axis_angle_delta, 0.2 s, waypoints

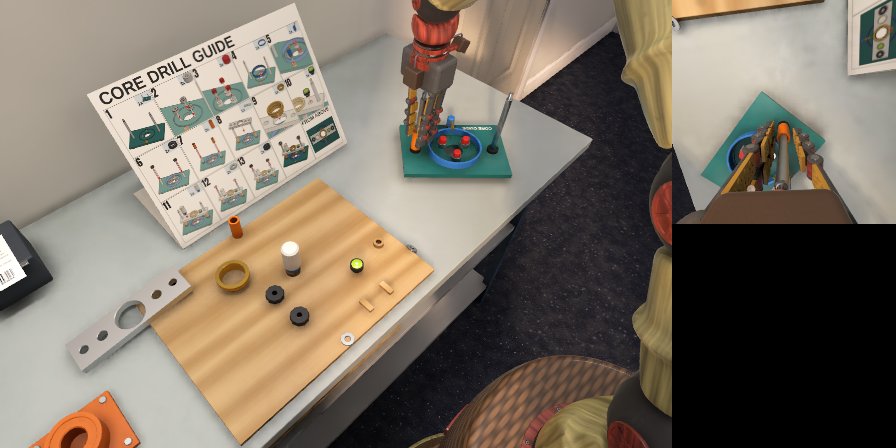R 598 -336 69, 0 -1 -100, 100 -8 0, 29. Camera 170 294 700, 46 -42 -78, -69 -72 -1

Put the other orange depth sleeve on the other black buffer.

position: 0.0 0.0 1.2
